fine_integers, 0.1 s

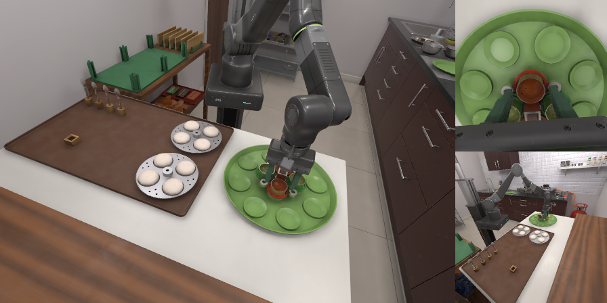R 660 134 68, 0 0 -100, -30 -95 0, 58. Base. Camera 1092 -43 552, -74 4 -67, -4 99 10
65952,13442,6752,31049,-4781,-50,5765,0,0,0

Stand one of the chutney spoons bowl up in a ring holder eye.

65420,11014,9778,30830,-5995,-60,2565,-1,0,2
